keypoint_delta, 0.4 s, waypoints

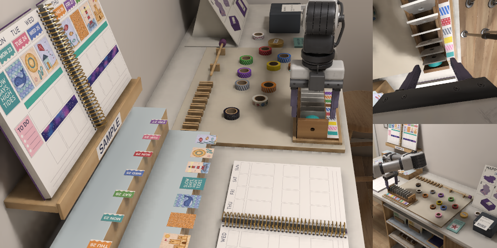R 248 565 908, 0 100 -1, 98 0 -21, 74. Camera 647, -4 53 84, 100 8 0

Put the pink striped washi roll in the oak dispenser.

R500483504500500499500500499
